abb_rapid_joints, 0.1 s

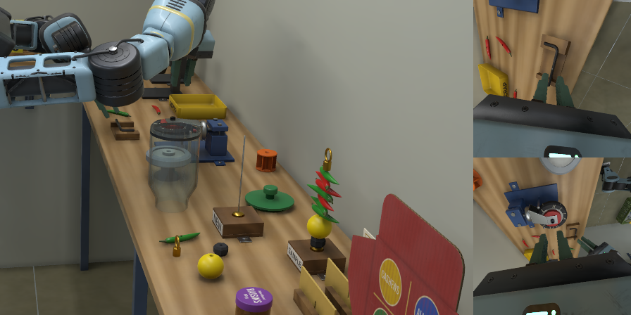R joints 128 18 -71 71 -78 95 142, 591 -39 195, -2 36 -93, -100 -8 0, 20. L joints 107 48 -74 137 -123 98 -8, 462 177 57, 49 -1 -87, -87 0 -49, 17. Torso joints 328. Base. Camera 189 -1761 643, 29 90 -33, 96 -28 8
T_ROB_R: MoveAbsJ [127.8,17.7,-71.2,70.6,-78.4,94.6,141.7], vmax, fine, tool0;
T_ROB_R: g_MoveTo 19.9;
T_ROB_L: MoveAbsJ [107.0,47.7,-73.7,136.8,-123.1,97.6,-7.7], vmax, fine, tool0;
T_ROB_L: g_MoveTo 16.6;
Set_torso [327.9];
Set_base [0.0,0.0,0.0];

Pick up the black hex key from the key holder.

T_ROB_L: MoveAbsJ [105.0,47.5,-75.2,134.6,-126.5,95.3,-8.9], vmax, fine, tool0;
Set_base [-0.1,0.1,0.0];
